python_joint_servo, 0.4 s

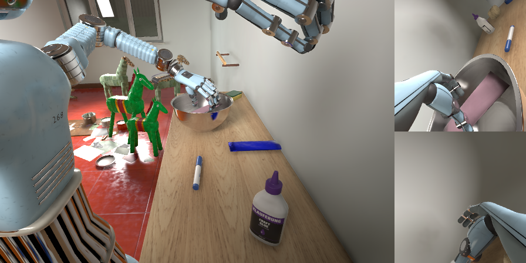R joints 100 66 -38 120 66 -100 130, 555 -87 423, 36 69 -63, 81 -56 -14, 108, tips 16 23 126, 25 155 127, 7 155 127, -11 156 122, -28 156 103. L joints 104 120 -120 109 -22 24 89, 480 414 105, 23 15 -96, -75 66 -8, 77, tips 16 -44 128, 25 -137 128, 6 -137 128, -11 -144 123, -27 -140 107. Torso joints 302. Camera 461 -410 426, -1 88 -48, 100 -1 -4
right.servo_j([1.749, 1.158, -0.666, 2.099, 1.146, -1.745, 2.262])
right.gripper.move(0.108)
right.move_thumb(0.016, 0.023, 0.126)
right.move_index(0.025, 0.155, 0.127)
right.move_middle(0.007, 0.155, 0.127)
right.move_ring(-0.011, 0.156, 0.122)
right.move_little(-0.028, 0.156, 0.103)
left.servo_j([1.807, 2.090, -2.094, 1.894, -0.381, 0.417, 1.547])
left.gripper.move(0.077)
left.move_thumb(0.016, -0.044, 0.128)
left.move_index(0.025, -0.137, 0.128)
left.move_middle(0.006, -0.137, 0.128)
left.move_ring(-0.011, -0.144, 0.123)
left.move_little(-0.027, -0.140, 0.107)
torso.move(0.302)

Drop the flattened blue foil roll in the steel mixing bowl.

left.servo_j([1.747, 2.159, -2.014, 2.065, -0.350, 0.131, 1.705])
left.gripper.move(0.085)
left.move_thumb(0.016, -0.038, 0.127)
left.move_index(0.025, -0.140, 0.127)
left.move_middle(0.006, -0.140, 0.127)
left.move_ring(-0.011, -0.141, 0.122)
left.move_little(-0.027, -0.142, 0.106)
